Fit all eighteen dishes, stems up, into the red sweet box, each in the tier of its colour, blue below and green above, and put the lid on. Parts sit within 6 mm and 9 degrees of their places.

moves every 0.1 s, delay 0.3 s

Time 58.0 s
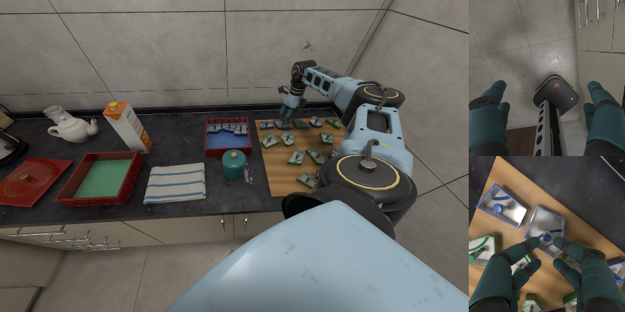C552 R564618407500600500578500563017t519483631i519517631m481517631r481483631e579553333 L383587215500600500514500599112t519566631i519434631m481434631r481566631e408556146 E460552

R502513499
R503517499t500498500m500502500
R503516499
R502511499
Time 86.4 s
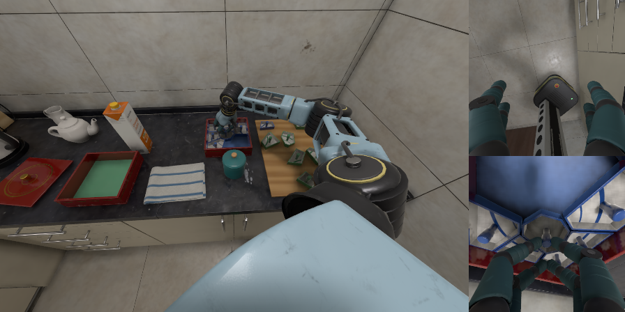C552 R486622395481594529416500445012t518486631i519514631m481508628r481493628e562567339 L383588215500600500514500599112t519566631i519434631m481434631r481566631e408556146 E460552

Rt500498500i500502500m500502500r500498500
R501500499t500498500i500503500m500502500r500497500
hold
Rt500499500m500501500
R501493500i500501500m500504501r500496501
R501481500i500501500m500506502r500494502
R512472504499500499500t500499500i500501500m500506502r500494502
R531472510496500497500m500505502r500495502
R551479518492500495500
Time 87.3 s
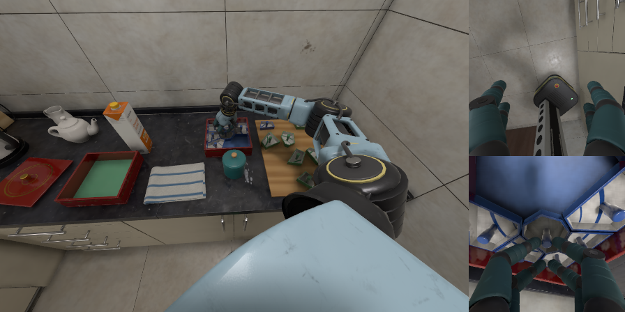C552 R486621395481594529416500445015t519484631i519516631m481510628r481490629e562566339 L383588215500600500514500599112t519566631i519434631m481434631r481566631e408556146 E460552

R564490523489500493500m500502501r500498501
R570497525487500492500
R572501526487500492500
R572504525487499492500m500501500r500499500
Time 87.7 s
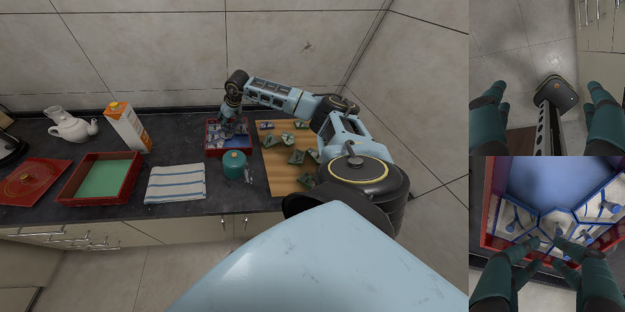C552 R497613398484596524416500445017t519483631i519517631m481516631r481484631e567562339 L383588215500600500514500599112t519566631i519434631m481434631r481566631e409556146 E460552

R571508525487499491500
R564511521489500492500
R551511516492500493500
R534509510
